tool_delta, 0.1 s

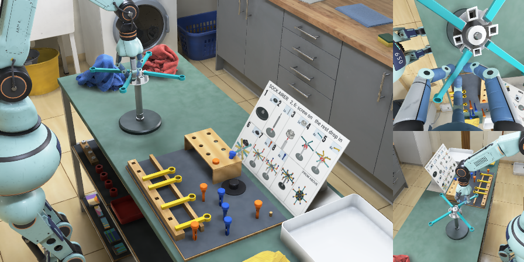R -234 898 1684, 1 100 2, 98 -1 -17, 20, tips 0 -16 147, 17 8 147, -17 8 147. Base. Camera 1158, 0 56 83, 100 0 0

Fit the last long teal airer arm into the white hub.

R500500503500500500485t500509496i496493498m504493497 B500500500
